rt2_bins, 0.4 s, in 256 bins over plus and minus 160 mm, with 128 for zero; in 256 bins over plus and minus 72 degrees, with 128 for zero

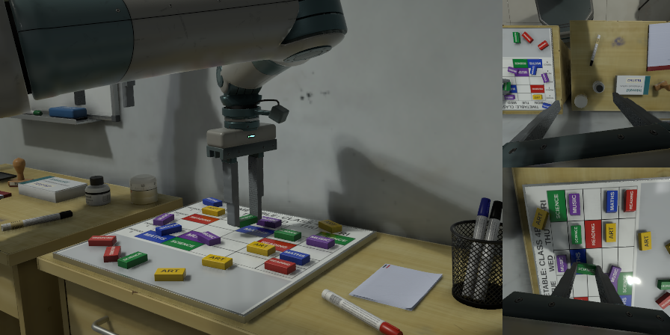R 670 -266 794, 0 0 -100, -94 34 0, 43. L 723 107 993, 0 0 -100, 0 100 0, 128. Base. Camera -201 -762 1107, 86 47 -22, 48 -88 -3

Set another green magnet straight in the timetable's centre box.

0 122 125 130 128 128 191 174 128 128 128 128 128 128 0 128 128 128
